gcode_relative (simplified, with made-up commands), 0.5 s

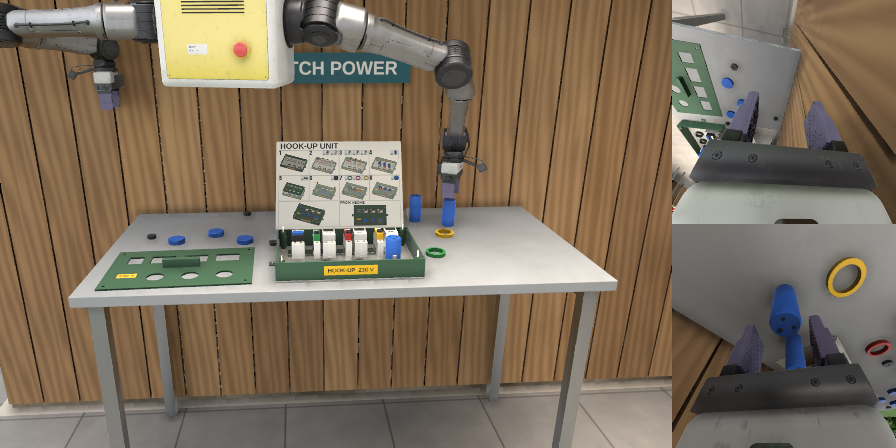R 395 -593 117, 0 0 -100, -97 23 1, 58. L 240 501 394, 0 0 -100, 97 25 0, 58. Base. Camera -1403 -528 614, 93 17 -33, 18 -98 0

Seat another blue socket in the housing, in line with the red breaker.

T1 G91 G1 X-1.7 Y0.5 Z-11.1 A-0.1 B-0.1 C-33.0 S57.9
